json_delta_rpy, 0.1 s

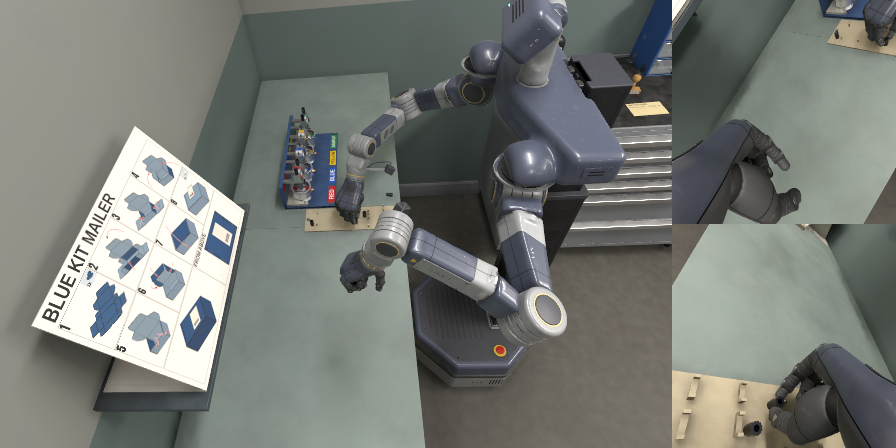R 464 -7 27, 0 0 -100, 42 91 0, 2, tips 15 33 124, 16 58 125, 7 44 71, -10 40 64, -21 39 58. L 419 373 241, -24 11 -96, -88 40 26, 12, tips 15 -27 124, 15 -65 125, 7 -43 74, -10 -40 66, -22 -39 60. Base. Camera 410 880 1074, 8 -64 -77, -100 -2 -9

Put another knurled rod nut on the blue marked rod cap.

{"right": {"grip": 0.00, "middle": {"middle_x": 0.0, "middle_y": 0.0, "middle_z": -1.0}}, "left": {"grip": 0.12}}
